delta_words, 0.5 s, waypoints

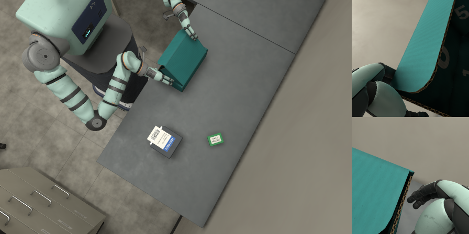R -49 972 355, 51 85 15, 69 -29 -67, 65, tips 8 0 104, 18 77 105, 3 77 105. L 83 937 549, 61 67 -42, -13 61 78, 34, tips 12 -16 104, 18 -62 105, 4 -62 106. Base. Camera 1888, 0 99 16, 100 0 0

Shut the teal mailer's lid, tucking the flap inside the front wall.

R up 90 away 40 tipnear 12 ccw 13 tipleft 5 close 2t504501501i499501500m500500500 L close 1t500500500i500502499m500500499 B501500500
